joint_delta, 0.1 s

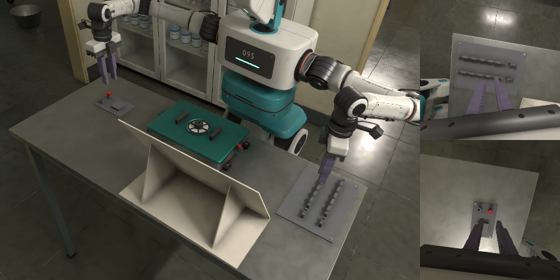R joints 115 73 -100 96 -81 103 -73, 424 -435 955, -1 1 -100, -99 -11 0, 32. L joints 143 86 -122 115 -77 107 -36, 339 420 962, 0 0 -100, 91 40 0, 23. Torso joints 277. Base. Camera 1131 594 1714, -60 -45 -66, -63 77 5

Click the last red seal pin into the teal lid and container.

R465517489490472461468500 L500500500500500500500500 B500500500
